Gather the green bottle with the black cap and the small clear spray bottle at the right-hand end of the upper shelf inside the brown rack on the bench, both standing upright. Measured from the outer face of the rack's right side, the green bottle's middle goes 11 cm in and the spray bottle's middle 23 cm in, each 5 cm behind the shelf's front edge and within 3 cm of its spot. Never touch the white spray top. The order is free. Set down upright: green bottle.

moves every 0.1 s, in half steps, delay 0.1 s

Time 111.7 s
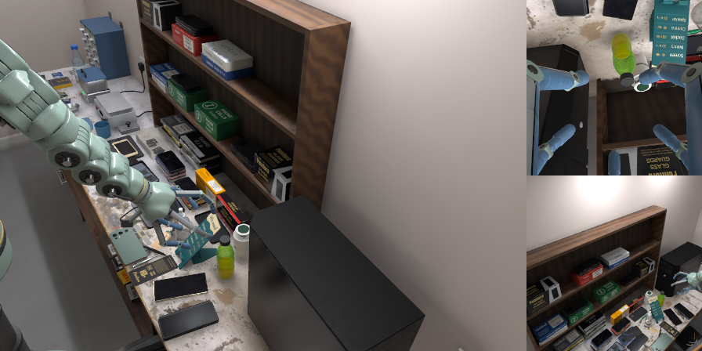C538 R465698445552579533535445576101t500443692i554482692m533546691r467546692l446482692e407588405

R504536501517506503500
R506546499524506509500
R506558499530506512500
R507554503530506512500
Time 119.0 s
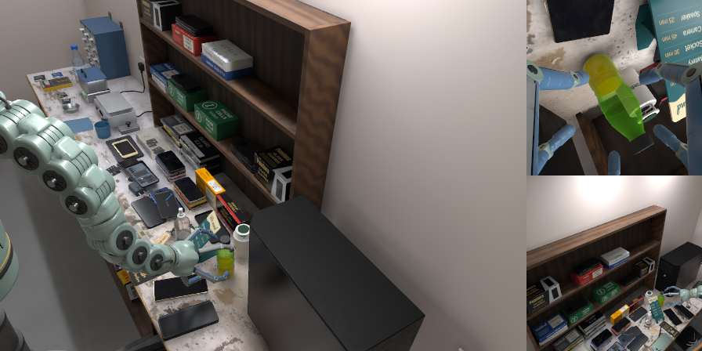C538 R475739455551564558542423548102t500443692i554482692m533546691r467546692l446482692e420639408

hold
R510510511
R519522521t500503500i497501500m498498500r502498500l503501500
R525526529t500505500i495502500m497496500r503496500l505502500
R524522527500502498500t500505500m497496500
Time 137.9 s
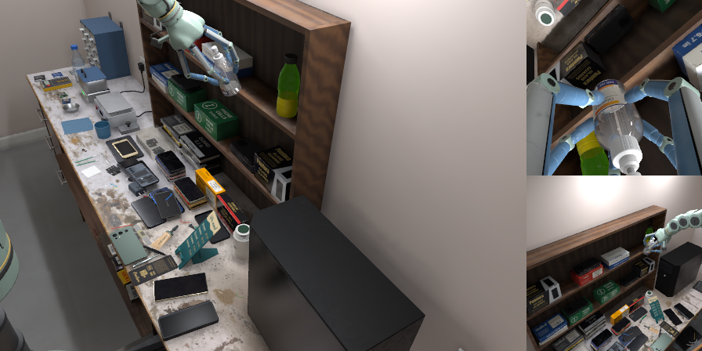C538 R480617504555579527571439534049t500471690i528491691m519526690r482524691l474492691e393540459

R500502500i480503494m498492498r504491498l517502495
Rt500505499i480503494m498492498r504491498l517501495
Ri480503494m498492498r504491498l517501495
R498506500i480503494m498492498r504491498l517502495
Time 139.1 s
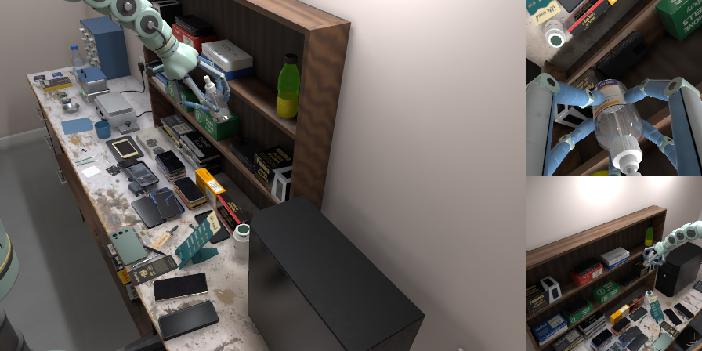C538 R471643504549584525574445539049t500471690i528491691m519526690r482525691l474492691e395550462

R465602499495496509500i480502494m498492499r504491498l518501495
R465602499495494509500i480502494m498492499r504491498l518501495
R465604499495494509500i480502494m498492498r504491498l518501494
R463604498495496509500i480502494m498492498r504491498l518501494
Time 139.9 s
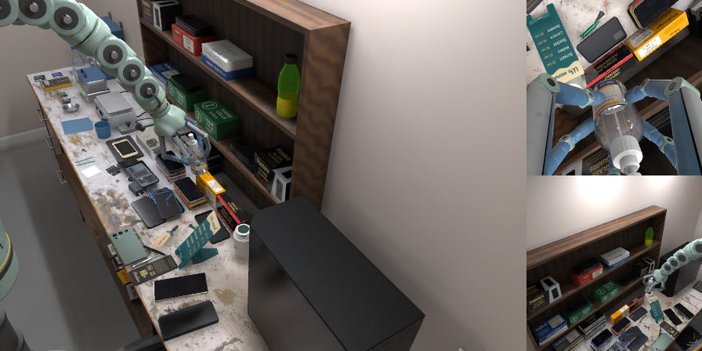C538 R456688504537590522577457547049t500471690i528491691m519526690r482525691l474492691e402576471

R463606498495496507500i480502494m499492498r503491498l519501494
R464604500495494507500i480502494m499492498r503491498l519501494
R464604500495494509500i480502494m499492498r503491498l518501494
R468602501497496507500i480502494m499492498r503491498l518500494
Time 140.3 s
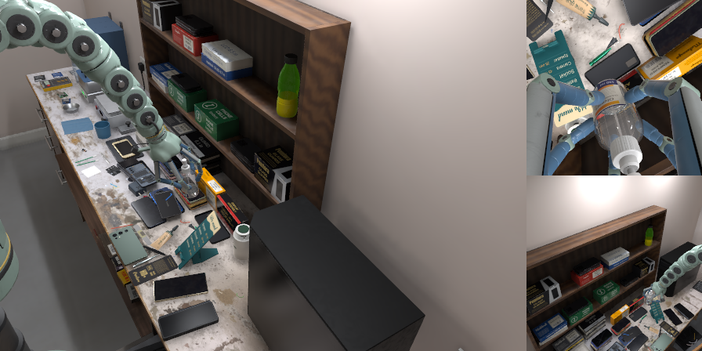C538 R448711504531593519578464552049t500471690i528491691m519527690r482525691l474492691e404593476

R469602499497496507500i480502494m499492498r503491498l518500494
R476598500i480502494m499492498r503491498l518500494
R482598499498498502500i480502494m499492498r503491498l518500494
R488592498i480502493m499492498r503491497l518500494
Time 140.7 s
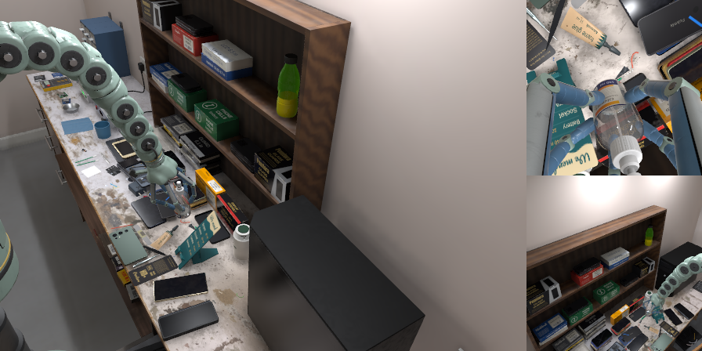C538 R442732504526595518578469554049t500471690i528491691m519527690r482525691l474492691e405612479

R498580498i480502493m499492498r503491497l518500494
R496566499500500500500i480502494m499492498r503492498l518500494
R500546500i480502494m499492498r503492498l518500494
R502532498i480502494m499492498r502492498l518500494
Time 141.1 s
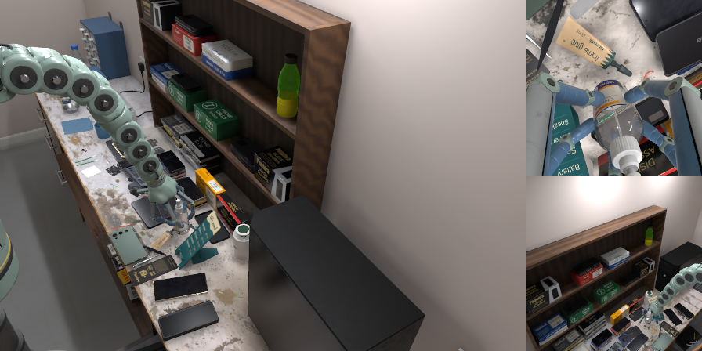C538 R441749504525595517578470555049t500471690i528491691m519527690r482525691l474492691e405626479

R502524498i480502494m499492499r502492498l518500495
R500518500i480502494m499492499r502492498l518500495
Ri480502494m499492498r502492498l518500494
Ri480502494m499492498r502491498l518500494
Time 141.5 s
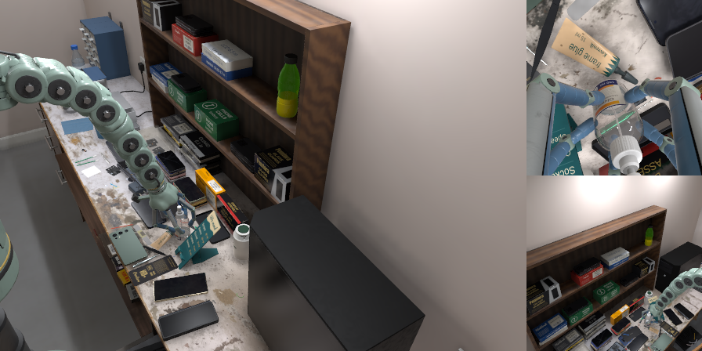C538 R441753503525595517578469555049t500471690i528491691m519527690r482525691l474492691e405629479

R500500500i480502494m499492498r502491498l518500494
Ri480502494m499492498r502491498l518500494
Rt500504499i485502496m499494499r502494499l513500496
Rt500501500i495501499m500498500r501498500l505500499
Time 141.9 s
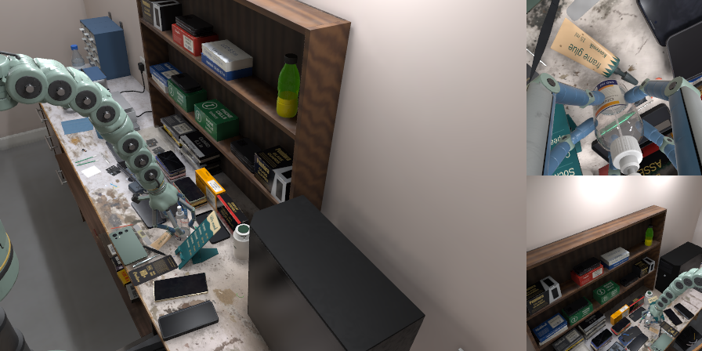C538 R441753503525595517578469555049t500471690i528491691m519527690r482525691l474492691e405629479

Rt500499500i501500500m500501500r500501500l499500500
Rt500499500i501500500m501501500r499501500
Rt500498500i501500500m501501500r499501500l499500500
Rt500497500i502499500m501502500r499502500l498499500
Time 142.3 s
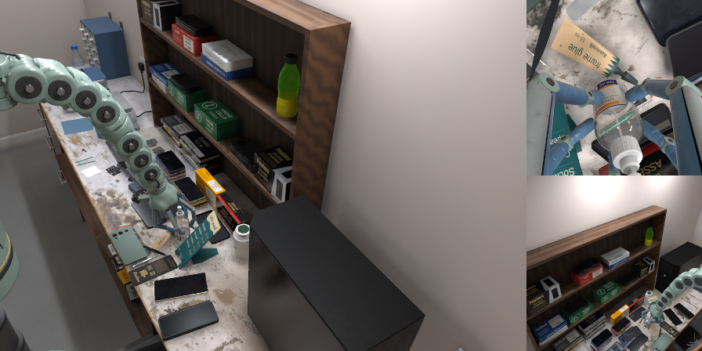C538 R441753503525595517578469555053t500470690i530490691m520528690r481526691l473491691e405629479

Rt500494500i506498500m503505500r497504500l493498500
Rt500490501i510497500m506509501r494508500l487496500
Rt500491501i509497500m505507501l489496500
Rt500494501m502503501
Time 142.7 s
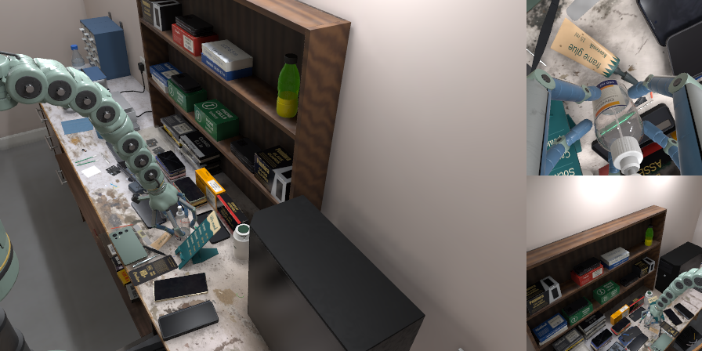C538 R441753503525595517578469555070t500460691i538488691m525535691r476533691l462488692e405630479

Rm499499500
Rm499499500
Rt500497500i502499500m501501500r498503500l497499500
R500500500502500498500t500494500i505498500m503504500r496505500l494498500
R498500498505500493500m503504500
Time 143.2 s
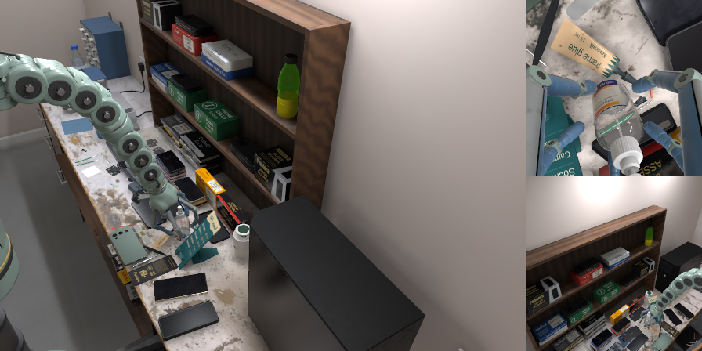C538 R441753503527595518577468554083t500452691i545485691m528538691r472539691l455485692e405630479

R498500498508500489500
R495502497510500484500
R495502497513500482500
R494502499517500477500
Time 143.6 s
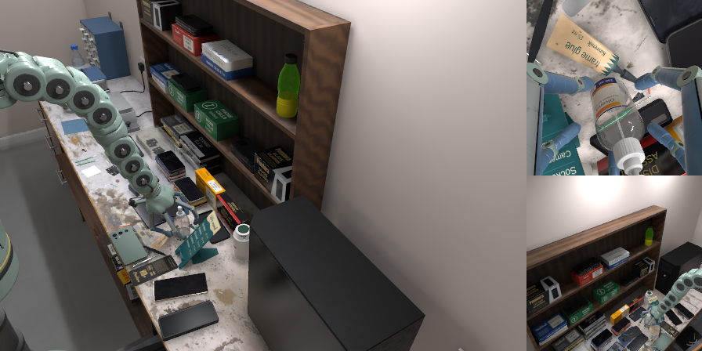C538 R441753504536590525574457552086t500451691i546485691m529540691r471540691l453485691e403631478

R495504495518500475500
R495502497518500475500
R495502497515500479500
R498500500514500484500
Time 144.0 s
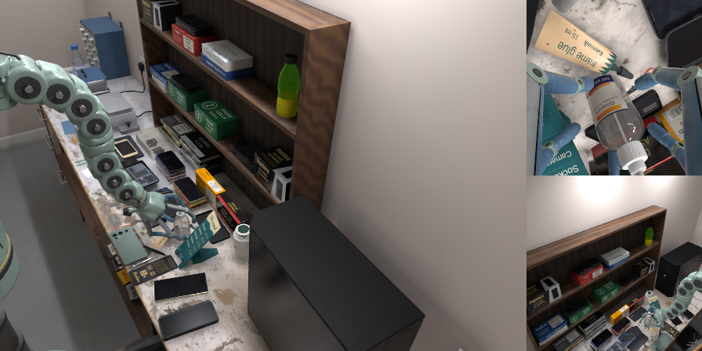C538 R441753503550580535565439546086t500451691i546485691m529540691r471540691l453485691e399638475

R498500500508498489500
R498502498505498491500
R500502498503500495500
hold
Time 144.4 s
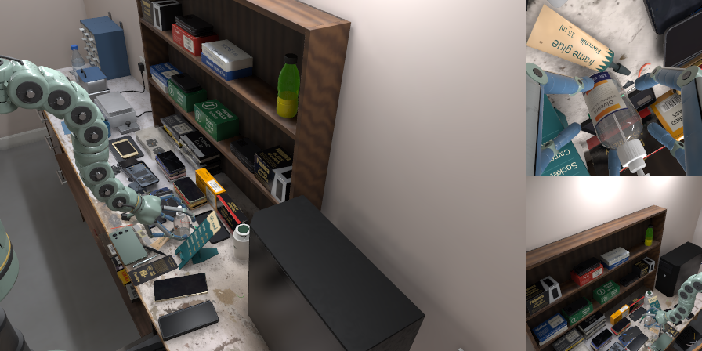C538 R441753504554574539561433543086t500451691i546485691m529540691r471540691l453485691e397642473

hold
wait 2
Rt500505500i495502500m497496500r503496500l505502500
hold
Rt500505500m497496500r503496500l505502500
